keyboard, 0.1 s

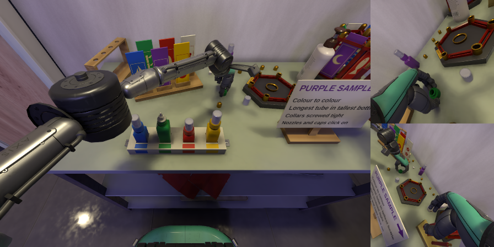R 526 171 369, 0 100 -1, -49 0 87, 38, tips 15 20 124, 23 73 125, 6 73 125, -10 40 66, -21 39 60. L 158 403 486, 1 100 1, -50 1 -87, 25, tips 15 -26 125, 24 -66 126, 6 -66 126, -10 -40 66, -22 -39 60. Base. Head 0 40. Camera 1220, 0 79 61, 100 0 0

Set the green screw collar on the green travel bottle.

L> x16 thumb 0 -9 -2 index 0 -1 -1 middle 0 -2 -2 ring 0 0 -1 little 1 0 -1
